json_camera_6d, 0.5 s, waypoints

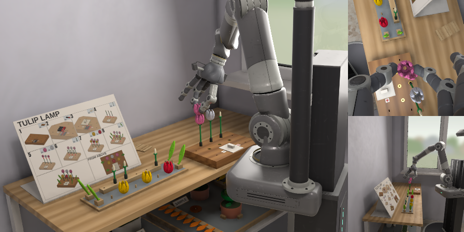R 98 -41 1901, -37 91 17, -44 -33 84, 28, tips 0 -28 176, 30 95 177, 0 24 178, -30 95 176. Base. Camera 1608, -6 -94 -33
{"arm": {"position": [0.098, -0.041, 1.901], "rotation": [-0.820, -0.238, -0.521, -0.435, -0.331, 0.837], "gripper": 0.028, "thumb": [0.000, -0.028, 0.176], "index": [0.030, 0.095, 0.177], "middle": [0.000, 0.024, 0.178], "ring": [-0.030, 0.095, 0.176]}, "base": [0.000, 0.000, 0.000]}

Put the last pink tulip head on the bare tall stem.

{"arm": {"position": [0.178, -0.094, 1.980], "rotation": [-0.821, -0.235, -0.520, -0.435, -0.330, 0.838], "gripper": 0.013, "thumb": [0.000, -0.020, 0.173], "index": [0.030, 0.094, 0.177], "middle": [0.000, 0.012, 0.174], "ring": [-0.030, 0.096, 0.176]}, "base": [0.000, 0.000, 0.000]}
